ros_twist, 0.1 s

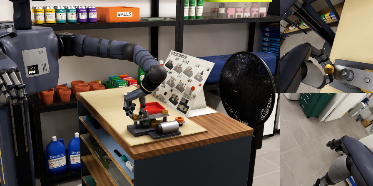R 454 -353 306, 0 0 -100, 100 0 0, 96, tips 15 -12 123, 21 106 124, 4 106 125, -13 107 122, -28 104 102. L 513 180 95, 0 0 -100, 98 18 0, 20, tips 15 -28 124, 24 -63 126, 6 -62 125, -10 -41 64, -21 -39 58. Base. Camera 1283 -883 590, -55 78 -29, 82 58 0

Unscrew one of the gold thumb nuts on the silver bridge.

right_twist: {linear: {x: 0.000, y: 0.000, z: 0.000}, angular: {x: 0.00, y: 0.00, z: 0.00}}
right_gripper: {position: 0.096}
right_thumb: {thumb_x: 0.000, thumb_y: 0.000, thumb_z: 0.000}
right_index: {index_x: 0.000, index_y: 0.000, index_z: 0.000}
right_middle: {middle_x: 0.000, middle_y: 0.000, middle_z: 0.000}
right_ring: {ring_x: 0.000, ring_y: 0.000, ring_z: 0.000}
right_little: {little_x: 0.000, little_y: 0.000, little_z: 0.000}
left_twist: {linear: {x: 0.000, y: 0.000, z: 0.000}, angular: {x: 0.01, y: 0.00, z: 0.57}}
left_gripper: {position: 0.005}
left_thumb: {thumb_x: 0.000, thumb_y: -0.009, thumb_z: -0.006}
left_index: {index_x: -0.001, index_y: 0.012, index_z: -0.005}
left_middle: {middle_x: 0.000, middle_y: 0.000, middle_z: 0.000}
left_ring: {ring_x: 0.000, ring_y: 0.000, ring_z: -0.018}
left_little: {little_x: -0.001, little_y: 0.005, little_z: -0.021}
cmd_vel: {linear: {x: 0.000, y: 0.000}, angular: {z: 0.00}}
